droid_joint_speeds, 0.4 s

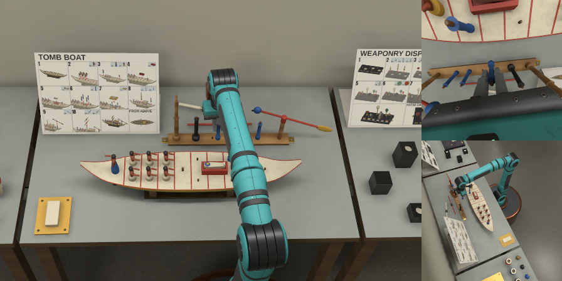R joints 3 -10 105 0 85 1, 553 -25 151, 0 0 -100, 6 100 0, 14. Camera -588 331 1696, 57 -17 -81, -22 -97 5

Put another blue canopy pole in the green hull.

[-0.20, -0.12, 0.03, 0.01, 0.11, 0.05, 1.00]
